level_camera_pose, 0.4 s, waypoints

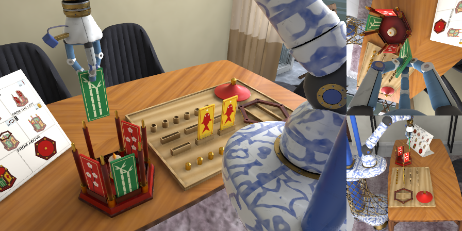R -216 300 626, 0 100 -1, -51 1 86, 0, tips 0 -11 146, 5 5 145, -4 5 145. Base. Camera 1366, -1 57 82, 100 1 0
R446575407500600499449501586000t500500500i500500500m500500500 B500500500

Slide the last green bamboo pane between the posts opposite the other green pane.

R446599407500600499449501586038t500529480i468480468m532479467
